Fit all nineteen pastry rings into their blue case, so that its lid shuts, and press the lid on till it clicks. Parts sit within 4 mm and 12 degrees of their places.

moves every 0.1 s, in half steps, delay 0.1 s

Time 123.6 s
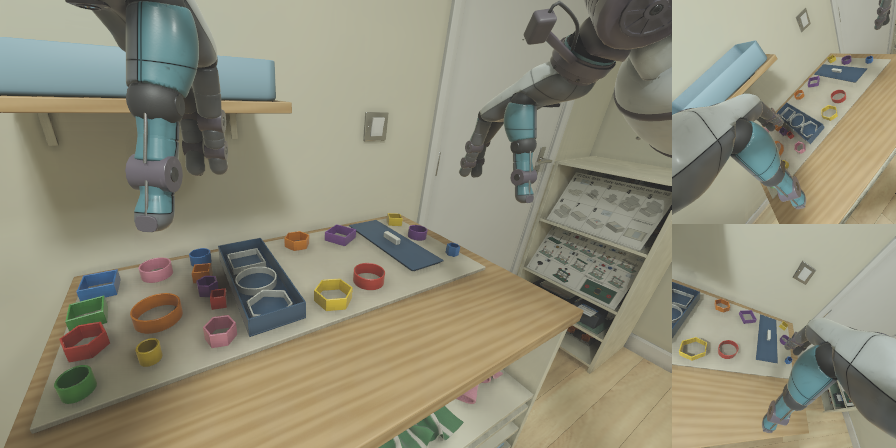C524 R566528368500600500486500599119t521487652i530630654m506630655e668533350 L471516312500600500513500401119t521514652i530370654m506370654e439540211

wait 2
R500502500 L500502500
Re504496501 Le497498498
Re507492500 Le494494495
R500500500e508488499 L500500500e492492494
Re510488500 Le491492495
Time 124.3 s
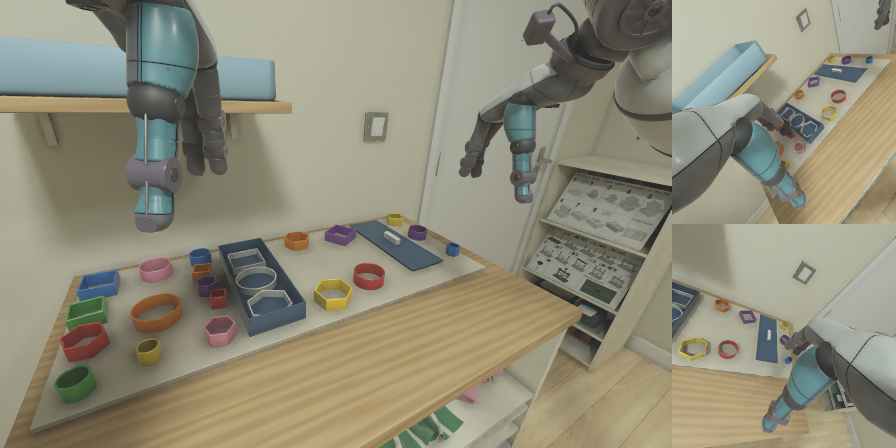C524 R566528368500600500486500599119t521487652i530630654m506630655e669532350 L471516312500600500513500401119t521514652i530370654m506370654e439540211

Re511486499 Le489492494
Re511482499 L500502503e489490494
R500504500e512482497 Le488490493
Re512480497 L500502500e488490493
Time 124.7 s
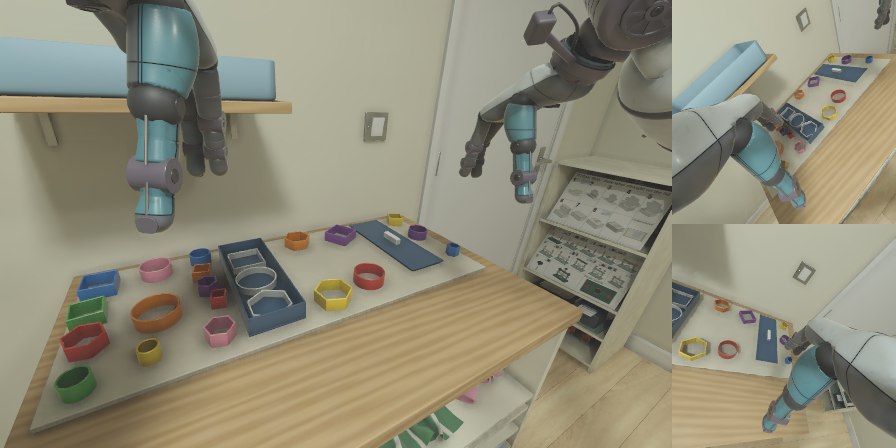C524 R566528368500600500486500599119t521487652i530630654m506630655e671529350 L471516312500600500513500401119t521514652i530370654m506370654e437538210

Re512480497 Le488490493
Re512478497 Le488490493
Re514476495 Le489488494
Re514478495 Le489490494
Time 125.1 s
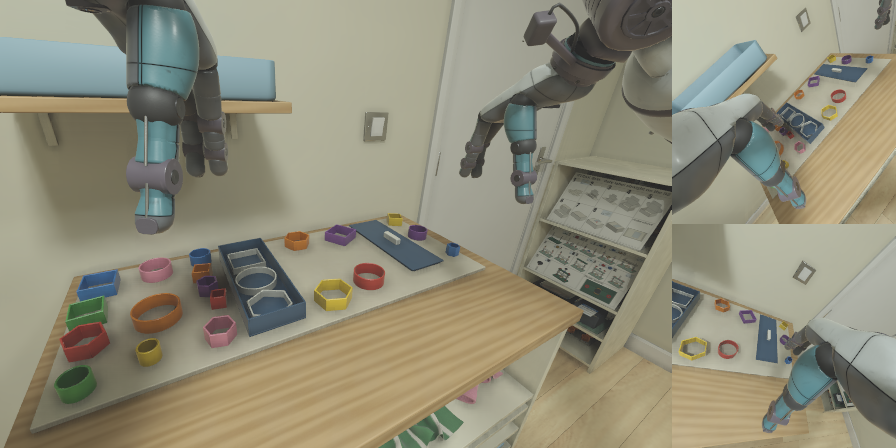C524 R566528368500600500486500599119t521487652i530630654m506630655e673524349 L471517312500600500513500401119t521514652i530370654m506370654e434535208

Re511478496 Le490492497
Re511478496 L500500500e490494497
R500500500e511476496 Le491494498
Re511476496 L501500498e491494498
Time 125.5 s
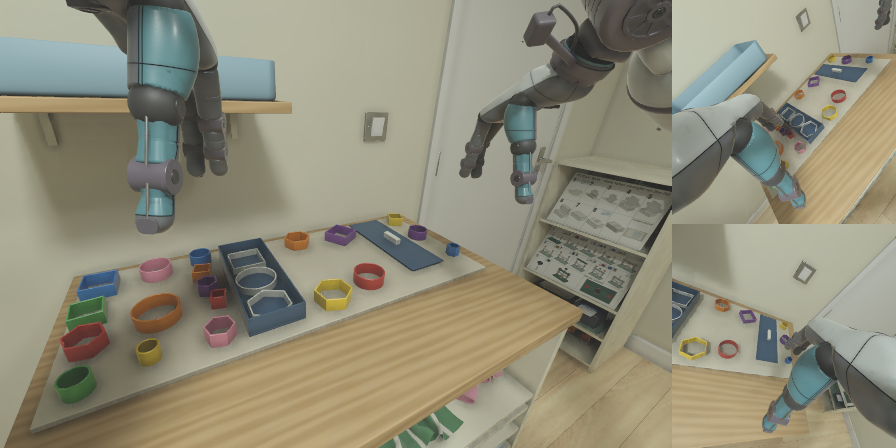C524 R566528368500600500486500599119t521487652i530630654m506630655e676520348 L471517312500600500513500401119t521514652i530370654m506370654e432533207

R501500498e511478496 Le493496500
R501500498e508482496 Le494498501
Re507484498 Le496498502
Re504486498 L500498500e496498502
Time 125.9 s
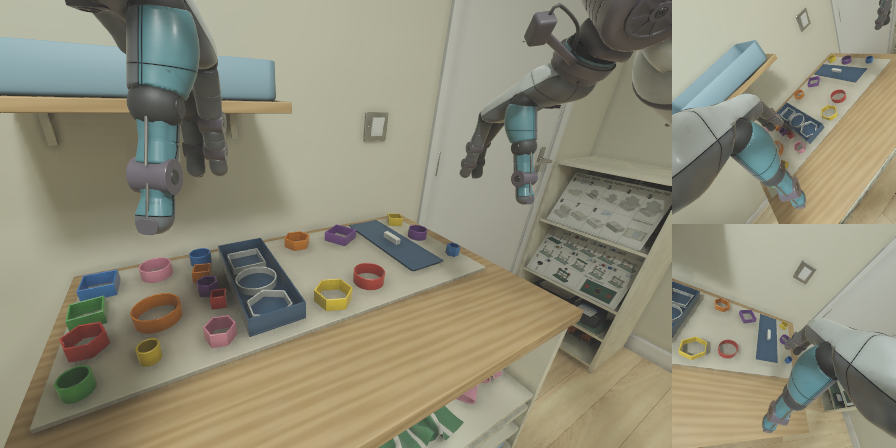C524 R566528368500600500486500599119t521487652i530630654m506630655e678515347 L472517312500600500513500401119t521514652i530370654m506370654e430533207

R500498500e504488498 Le497498500
Re504492498 Le499500502
R500498500e501494498 L500498500e499496502
hold
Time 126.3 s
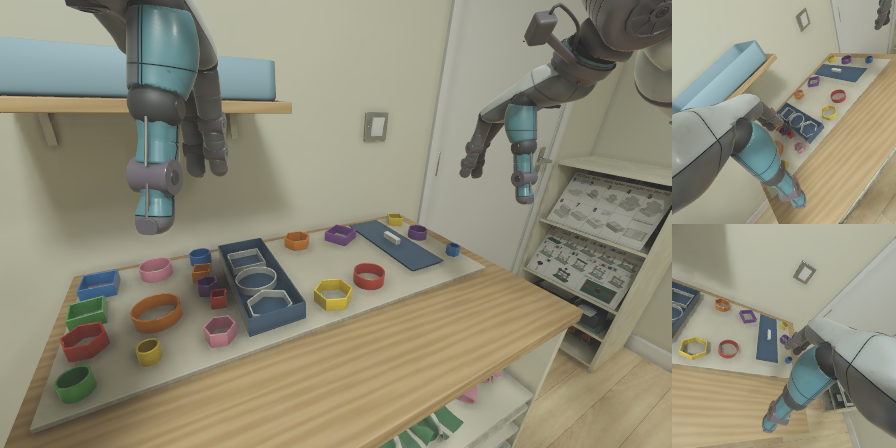C524 R566528368500600500486500599119t521487652i530630654m506630655e679513347 L471516312500600500513500401119t521514652i530370654m506370654e430533208

hold
hold
hold
hold
Li499500500m500503500
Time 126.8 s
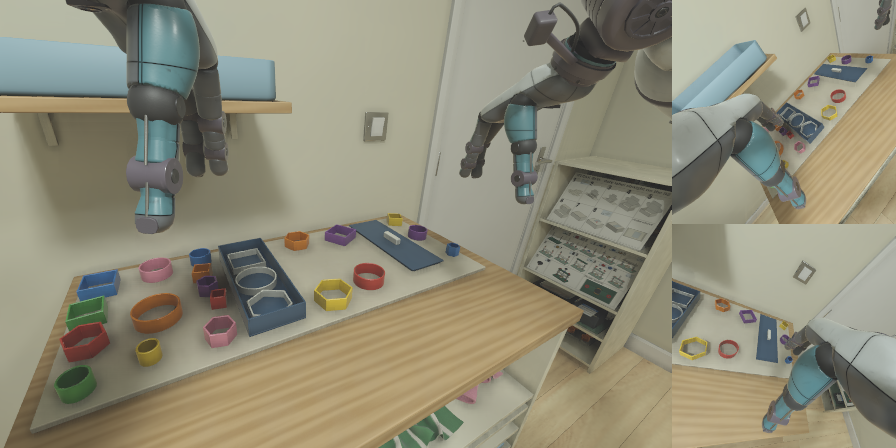C524 R566528368500600500486500599119t521487652i530630654m506630655e679513347 L471516312500600500513500401119t521514652i530370654m506370654e430532208

Li497500500m500524497
Li494500500m501558479
Li493500499m502569450
Lm502549445
Lm502520460
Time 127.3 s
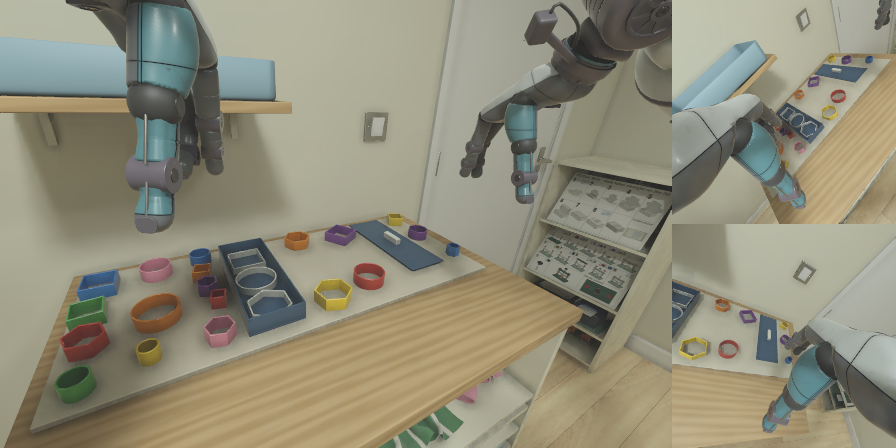C524 R566528368500600500486500599119t521487652i530630654m506630655e679512347 L471516312500600500513500401095t521514652i524371653m507426634e430532208

hold
Lm501501494
Lm500500498
Ri499500500m500497500
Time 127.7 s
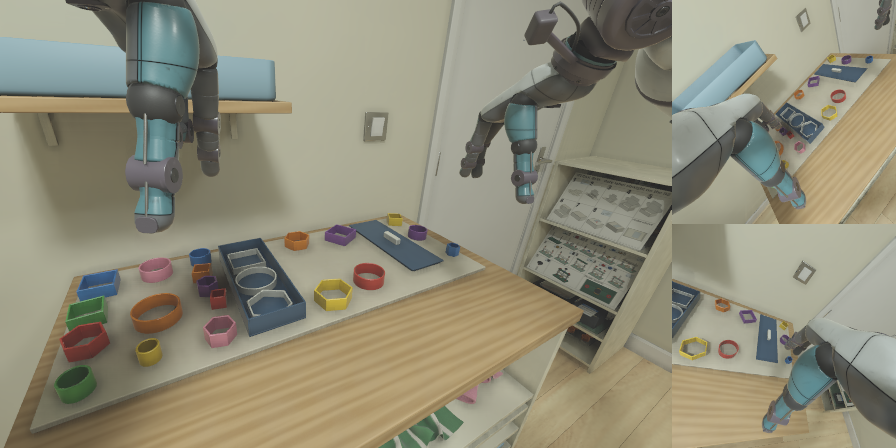C524 R566528368500600500486500599119t521487652i530630654m506630655e679512347 L471516312500600500513500401083t521514652i522375654m509446594e430532208

Ri497500500m500476497
Ri494500500m501442479
Ri493500499m502431450
Rm502451445
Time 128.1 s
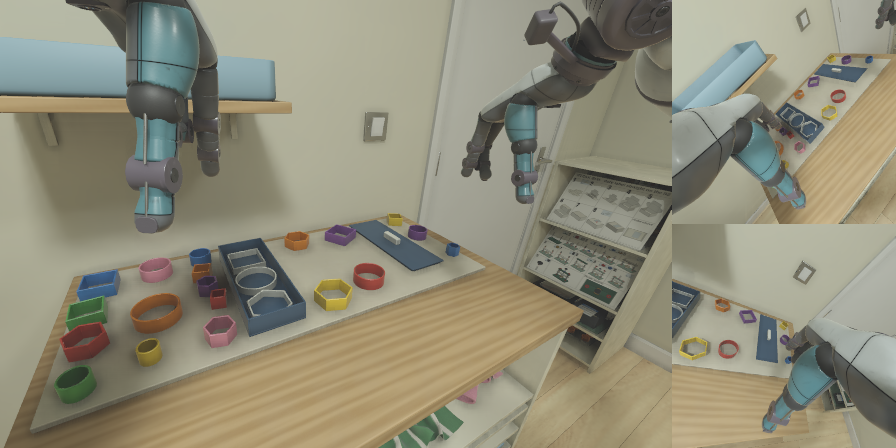C524 R566528368500600500486500599110t521486652i527630653m506604651e679512347 L471516312500600500513500401083t521514652i522375654m508445593e430532208

Rm502480460
hold
Rm501499494
Ri499499500 Lt500499500i499501500
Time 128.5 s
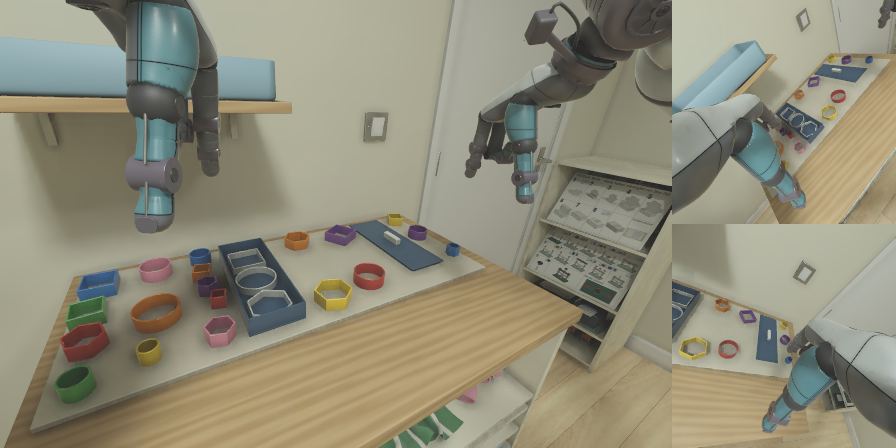C524 R566528368500600500486500599083t521486652i522625654m508555595e679512347 L471516312500600500513500401083t521514652i522375654m508445593e430532208

R502504507500498500500t500504501i499496500m500500499e507498498 L493508502t500496501i499505500
R505508516500494500500t500507501i499493500e518492493 L484520508t500493501i500507500
R510518533500490500500t500510501i500493499e531490489 L472536516500498500500t500491501i500507499
R515528549500488500500t500511501i500493499e536506492 L462548523t500489501i500506499
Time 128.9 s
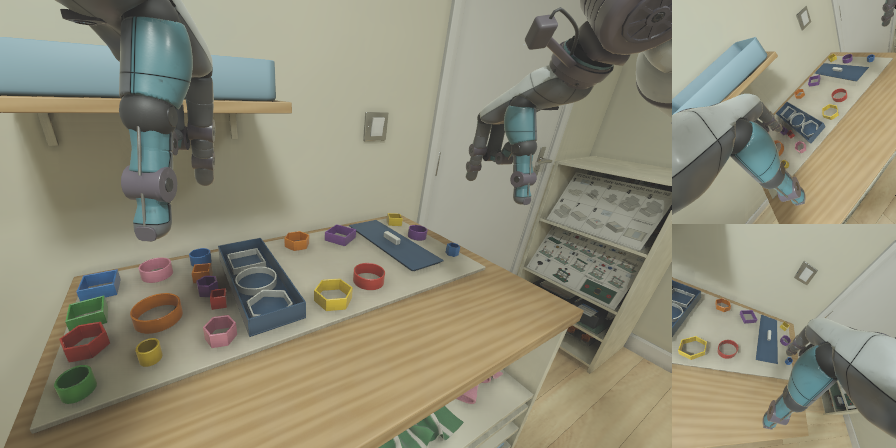C524 R567528369500600500484500599076t522490653i521619656m509554593e680512346 L470518312500600500513500401076t522510653i521382656m508445593e429535209

R522540570500486500500t500511500i500493499e536532500 L455562529t500489500i500507499
R525548585499486502500t500511500i500492500e532548504 L449572534499498502500t500489500i500508500
R528560592499486502500t500511500i500490500e535554504 L446578534499496502500t500489500i500510500
R528564592502486501500t500511500i500489500e530568508 L444578533t500489500i500511500
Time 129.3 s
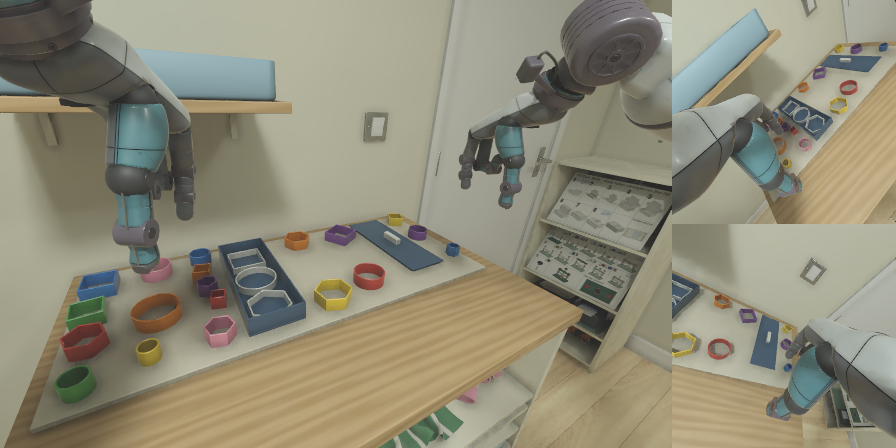C524 R571537385500600500474500597056t522505653i521608655m509554593e687516346 L460532319500600500515500401056t522495653i522392655m508445593e428549213

R528570588502486501500t500511500i500489500e522572507 L448580531t500489500i500511500
R527576586502486501500t500510500i500495500e522564504 L448582531499496502500t500490500i500504500
R527578586502486501500t500508500i500495500 L450584532t500497500i500504500
R525576585502486501500t500501500i500496500m500500499 L453582532t500498500
